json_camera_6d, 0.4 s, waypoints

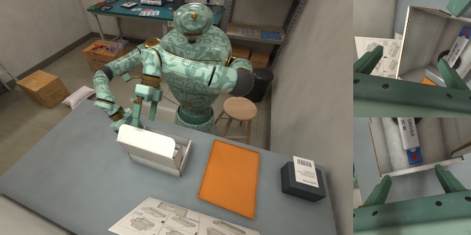R -193 80 800, 47 69 55, -35 71 -61, 87. L -114 8 595, -20 96 20, 29 -14 95, 110. Base. Camera 1534, -3 -66 -75
{"right": {"position": [-0.193, 0.080, 0.800], "rotation": [0.810, -0.093, -0.579, -0.351, 0.713, -0.607], "gripper": 0.087}, "left": {"position": [-0.114, 0.008, 0.595], "rotation": [-0.937, -0.247, 0.248, 0.287, -0.139, 0.948], "gripper": 0.110}, "base": [0.000, 0.000, 0.000]}

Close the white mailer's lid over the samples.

{"right": {"position": [-0.192, 0.082, 0.802], "rotation": [0.815, -0.091, -0.573, -0.348, 0.713, -0.609], "gripper": 0.088}, "left": {"position": [-0.130, 0.077, 0.607], "rotation": [-0.934, -0.254, 0.252, 0.303, -0.184, 0.935], "gripper": 0.110}, "base": [0.000, 0.000, 0.000]}
